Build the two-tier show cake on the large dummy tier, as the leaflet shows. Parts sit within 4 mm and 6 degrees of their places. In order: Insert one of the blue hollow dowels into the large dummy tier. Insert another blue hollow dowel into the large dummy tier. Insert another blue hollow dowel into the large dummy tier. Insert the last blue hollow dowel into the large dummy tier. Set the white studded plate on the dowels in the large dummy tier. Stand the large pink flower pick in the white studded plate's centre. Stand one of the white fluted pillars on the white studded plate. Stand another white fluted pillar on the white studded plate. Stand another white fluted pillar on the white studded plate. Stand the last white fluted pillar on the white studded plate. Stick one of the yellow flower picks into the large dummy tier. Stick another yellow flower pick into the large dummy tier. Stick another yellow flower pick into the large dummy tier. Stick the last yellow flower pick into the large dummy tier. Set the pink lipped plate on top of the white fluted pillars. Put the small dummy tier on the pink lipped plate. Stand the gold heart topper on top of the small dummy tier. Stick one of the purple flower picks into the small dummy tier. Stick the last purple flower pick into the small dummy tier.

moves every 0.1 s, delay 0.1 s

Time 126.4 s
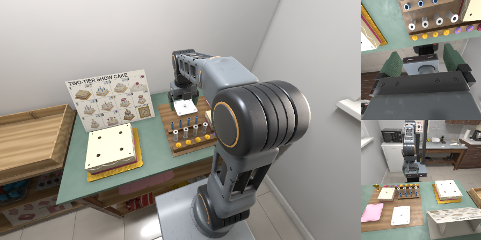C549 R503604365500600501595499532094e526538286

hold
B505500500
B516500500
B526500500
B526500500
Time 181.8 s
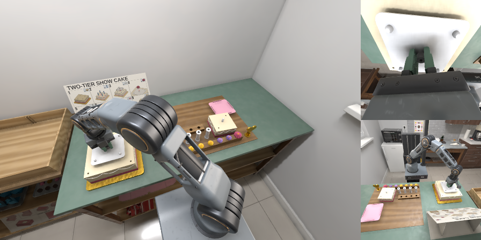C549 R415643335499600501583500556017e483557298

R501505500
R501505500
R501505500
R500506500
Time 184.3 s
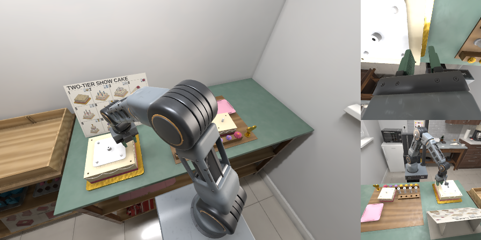C549 R448638341498600504583500556034e505544294

R563505512
R562505513
R562505513
R562505513
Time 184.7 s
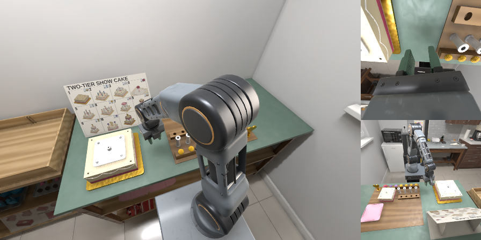C549 R475640346498600504583500556034e517540290

R563506512501500500500
R563506513
R563505513
R562505513
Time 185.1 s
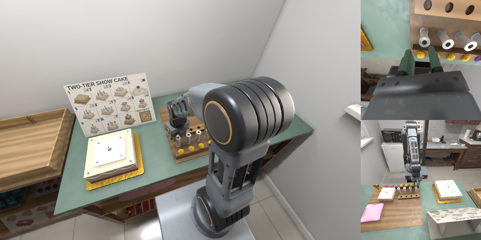C549 R503643351497600504583500556034e525538288

R562505513
R563505513
R563505514
R563505514501501500500
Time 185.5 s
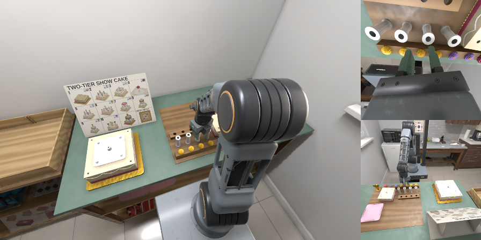C549 R530645357497600504583500556034e530539292

R563505513
R562504513
R560503513501500499500
R554502511502500500500
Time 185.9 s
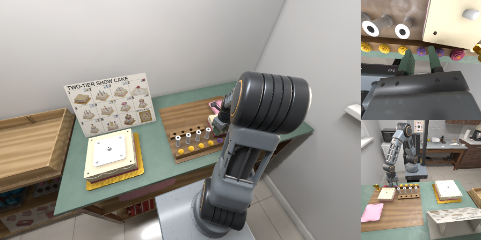C549 R560647363496600506583500555034e538542299

R547501509
R537500508501500500500
R528499507501500500500
R521498504502500501500
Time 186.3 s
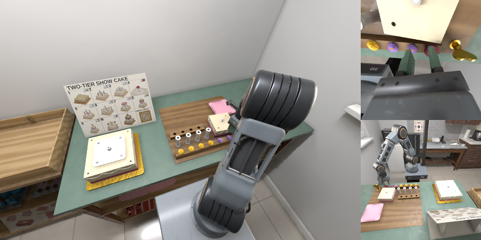C549 R574647365495600507583500555034e545544303

R516499501504501501500
R510502500503501501500
R505506499502500502500
R502506499
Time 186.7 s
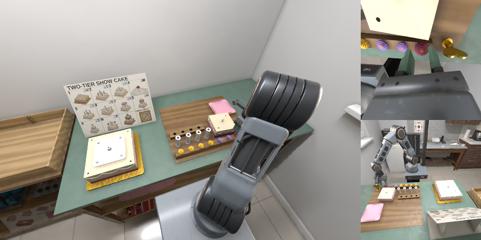C549 R578648365493599511584500555034e548545304

hold
hold
hold
R500506499500500500520
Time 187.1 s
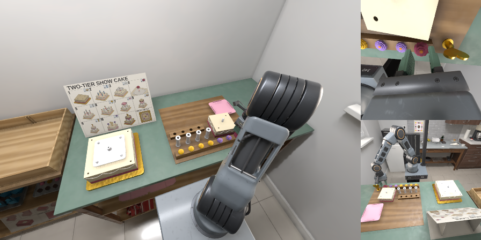C549 R578648365492599511584500555034e548545304

R500512498
R500516498
R500516498
R500515499
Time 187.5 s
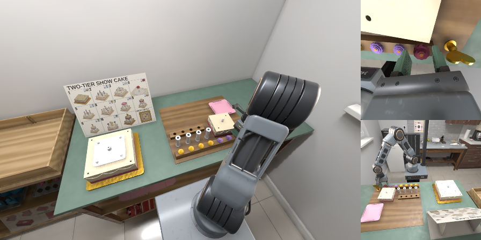C549 R578654364492599511584500555054e550547306

R500512500
R500508500
R500505500
R500503500
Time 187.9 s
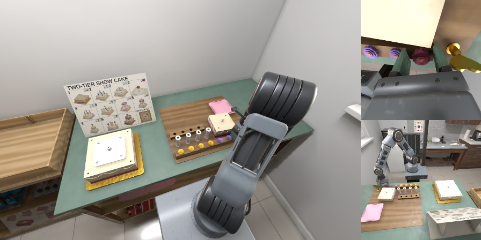C549 R578659364492599511584500555054e551549309

hold
hold
R500500500501500499478
hold
R500499500500500500500
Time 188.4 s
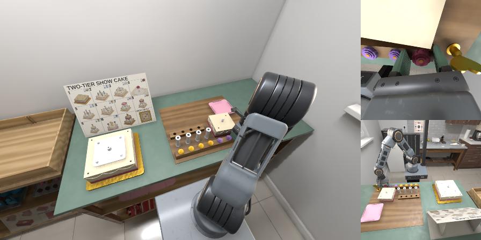C549 R578659364493599512584499555054e551548309

hold
R500500500
hold
R500499500
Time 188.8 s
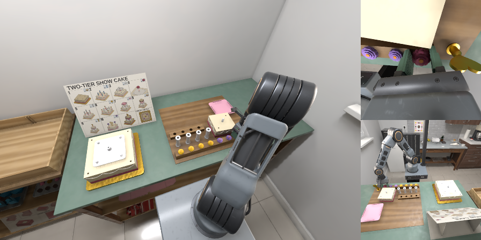C549 R578659364493599512584499555038e551548309

R500493500500500500493
R500486500500500500504
R498483500
R494483499
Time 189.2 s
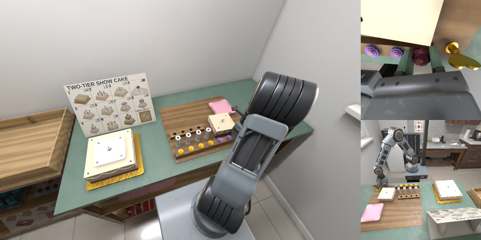C549 R578655364493599512584499555037e549547306

R478483496
R462482493500499500500
R452485492500498500500
R450489492
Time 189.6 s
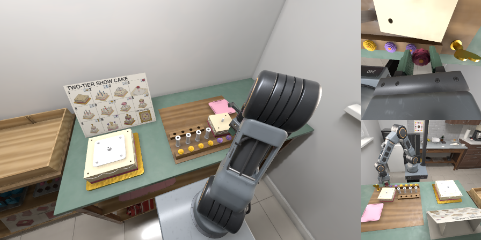C549 R567647362493599512583499556037e541542298

R455493493500499501500
R463496493
R474498495
R479498497
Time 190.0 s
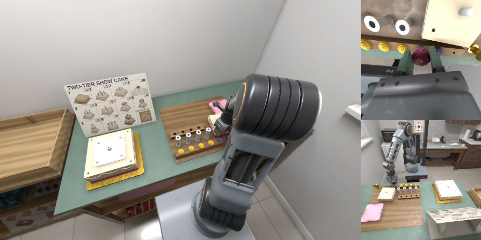C549 R547644359493599512582499557037e534539292

R473497496500499500500
R463497493
R450496491500498500500
R440494490
